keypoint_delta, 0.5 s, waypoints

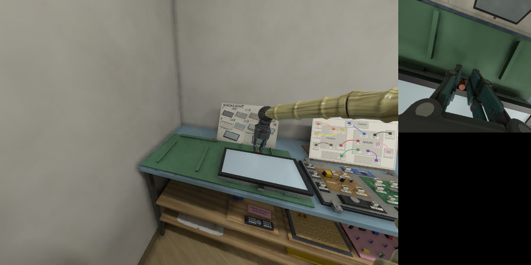R 372 477 699, 0 100 0, 96 0 -29, 22. Base. Head -8 27. Camera 543, 0 46 89, 100 0 0

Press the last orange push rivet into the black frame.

R449480530496500492508500508 B501500500
